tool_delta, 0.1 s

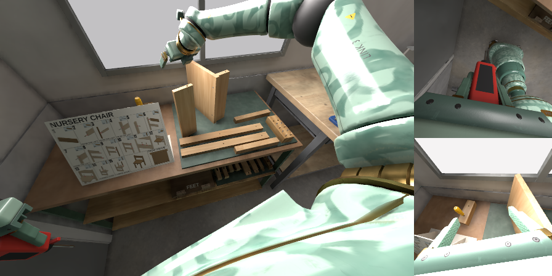R -129 237 607, -47 64 60, 79 1 61, 110. L -406 390 10, 13 96 -26, 90 0 45, 42. Base. Head -27 50. Camera 627, 0 77 64, 100 0 0

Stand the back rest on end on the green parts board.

R500500500 L499500499500500500490 B525501500
